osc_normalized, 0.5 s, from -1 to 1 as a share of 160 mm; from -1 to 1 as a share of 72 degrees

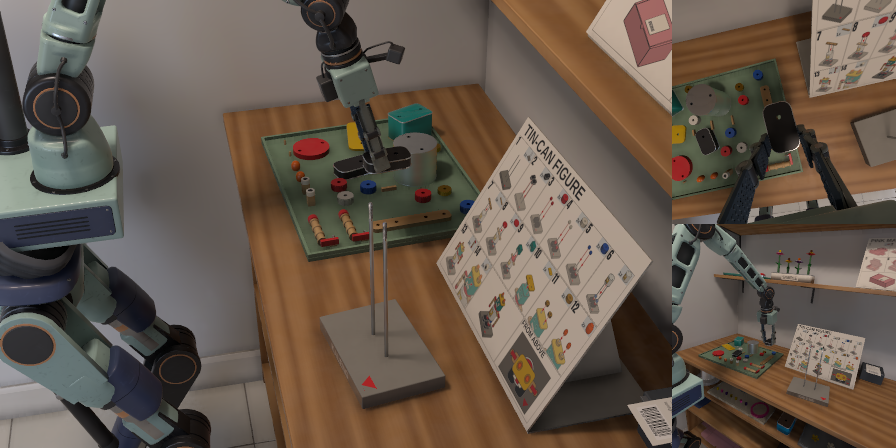R 532 -89 192, 26 2 -96, 8 -100 0, 45. Base. Camera 222 -1551 1012, 14 83 -54, 98 -18 -4

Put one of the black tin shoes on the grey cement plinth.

[-0.166, -0.588, 0.401, -0.002, 0.000, 0.016, 0.49, 0.000, 0.000, 0.000]
